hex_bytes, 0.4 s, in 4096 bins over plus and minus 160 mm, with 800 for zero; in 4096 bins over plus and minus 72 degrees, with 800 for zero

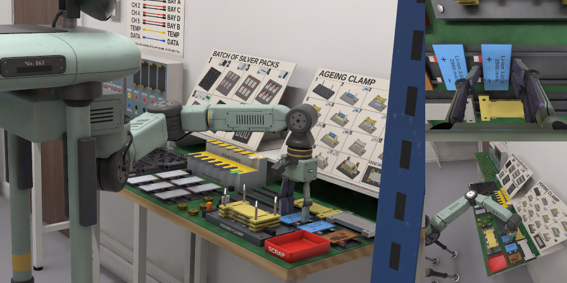R 236 594 1725, 0 100 0, -61 0 80, 56. Base. Camera 1424, 1 23 97, 100 -4 0

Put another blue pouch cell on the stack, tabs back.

800800800800800800A78800800800
